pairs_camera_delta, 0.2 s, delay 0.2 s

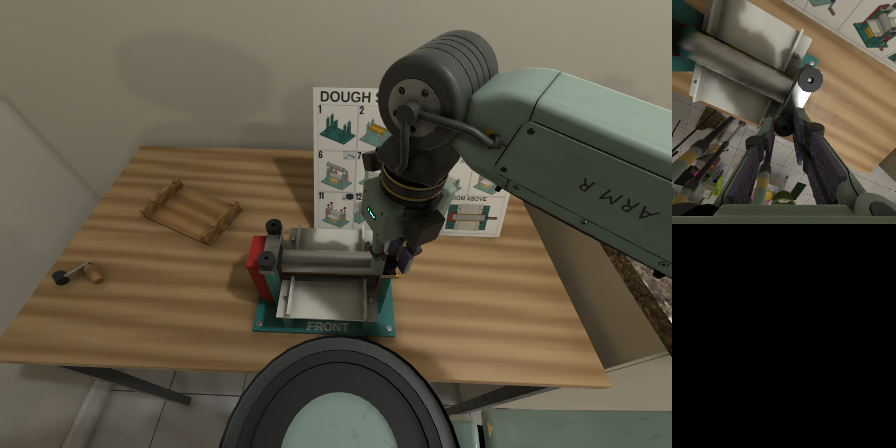R 76 50 415, -1 62 78, 92 -31 25, 23. Base. Head 2 52. Camera 1340, 0 -62 -79

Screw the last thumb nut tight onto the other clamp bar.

position x=+0 y=+0 z=+0 rotation rx=-0.5 ry=+31.9 rz=+39.9 grip=-8 | base forward=+0 left=+0 turn_left=+0.0
